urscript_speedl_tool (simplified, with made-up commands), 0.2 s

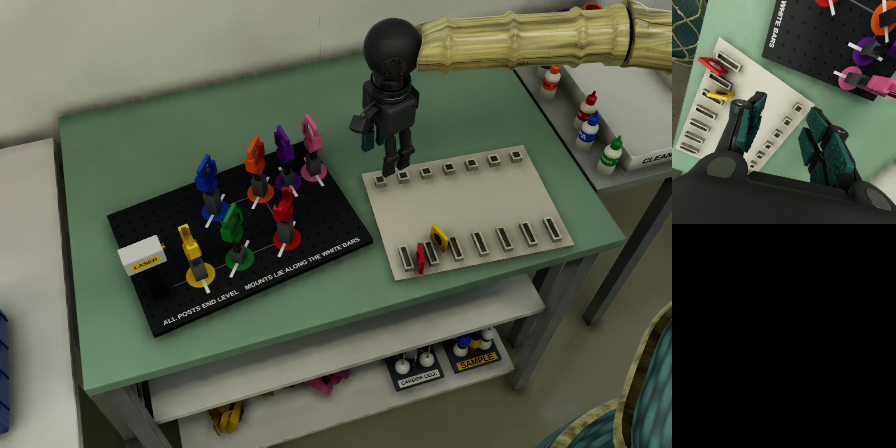R 76 887 789, 0 100 2, -51 -2 86, 54. Camera 1849, -1 81 58, 100 1 0

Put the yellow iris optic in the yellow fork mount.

speedl(in_tool([-0.078, -0.191, 0.129, 0.00, -0.01, -0.02]), a=5)
rq_move(131)
